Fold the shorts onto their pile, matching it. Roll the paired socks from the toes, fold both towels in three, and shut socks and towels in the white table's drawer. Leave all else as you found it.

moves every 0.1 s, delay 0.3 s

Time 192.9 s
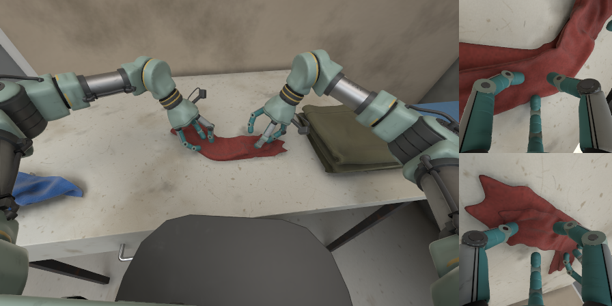C550 R527615361459591492411458483060t500462647i533519647m467520647e597573313 L481618361546588488585453478040t500528646i524486646m476486647e402557320 E503550

R516496501 Lm498498501
R516495501
R515495501
R513495501t500501500 Li503496501m499498501
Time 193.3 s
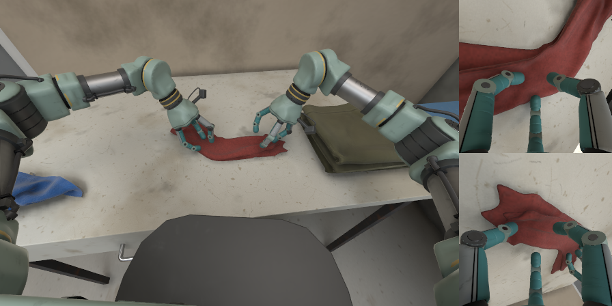C550 R531615362458591492411458483060t500461647i533519647m467520647e599572312 L481618361546588488585453478040t500528646i524486646m476486646e402557320 E503550

R511496501
R508496501
R505497500
hold
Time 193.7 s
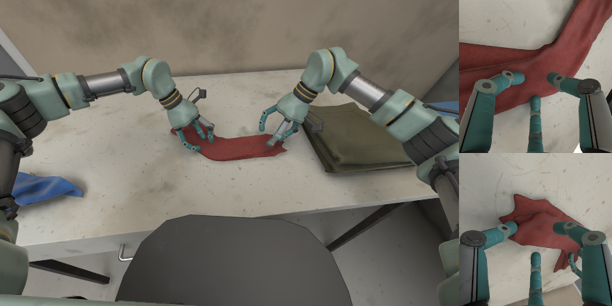C550 R536614362458591492411458483060t500461647i533519647m467520647e602571310 L481618361546588489586453478041t500528646i524486647m475486647e402557320 E503550

hold
hold
hold
R500499499 Lm499499500
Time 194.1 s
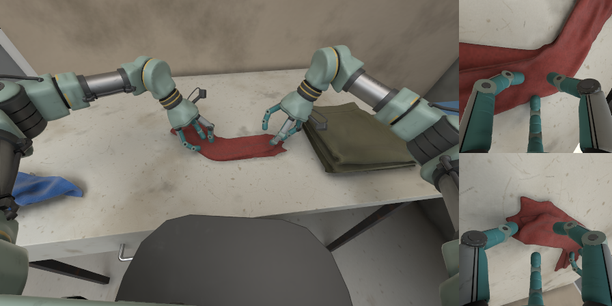C550 R538613363459591492411458483060t500462647i533519647m467520647e602570310 L481618361546588489586453478041t500528646i524486647m475486646e402557320 E503550

hold
R499499499
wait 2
R501497499t500505500i496498500m504497500 L500498498
R503496500 L499494498m500500501
R506493500t500505500i496498500m504497500 L498489498
R507493500t500501500i499499500 L497485499
R507493499t500508498i491495497m510494497 L496481499i501499500
R506494499t500502500i498499500m501499500 L496480498i498502499m501501499
R504496498501501497500t500506499i493496499m507496498 L495480498i498503499
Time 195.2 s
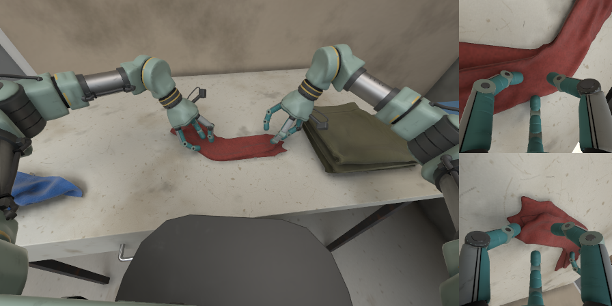C550 R539613363459591492411458483050t500467647i529517646m471517647e603569310 L480617361546588488586453479043t500528646i526483648m475485647e402556319 E503550

R502498497502502493500t500498501i502501502m497502501 L494481498
R501500494503503487500i502501501 L490481498501499501500
R500502492503504482500 L485482497501499502500i499501500
R499504491504505478500 L477482495501498503500
